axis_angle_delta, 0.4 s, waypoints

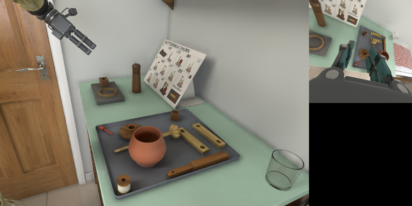R 621 -216 345, 58 -44 -69, -42 -88 22, 44. Base. Camera 235 -981 521, 63 62 -46, 71 -70 3

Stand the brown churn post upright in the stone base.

position: 0.8 -7.5 -1.3; rotation: -0.28 0.36 0.89 29.2; gripper: 3.7
base: 0.0 0.0 0.0
